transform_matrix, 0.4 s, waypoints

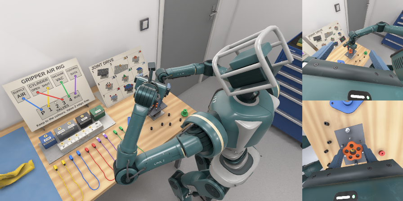R 490 66 905, 0 18 -98, 100 1 0, 58. L 317 239 1285, 57 -69 -43, -81 -54 -21, 110. Base. Camera -155 669 1818, 53 -46 -71, -64 -76 2
right matrix: -0.011 1.000 -0.002 0.490 0.983 0.012 0.183 0.066 0.183 0.000 -0.983 0.905; gripper: 0.058
left matrix: 0.093 -0.814 0.573 0.317 -0.471 -0.543 -0.695 0.239 0.877 -0.206 -0.434 1.285; gripper: 0.110
base: 0.000 0.000 0.000

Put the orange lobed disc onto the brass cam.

right matrix: -0.020 1.000 -0.004 0.489 0.983 0.020 0.183 0.067 0.183 0.000 -0.983 0.891; gripper: 0.048
left matrix: 0.093 -0.814 0.573 0.317 -0.471 -0.543 -0.695 0.238 0.877 -0.206 -0.434 1.285
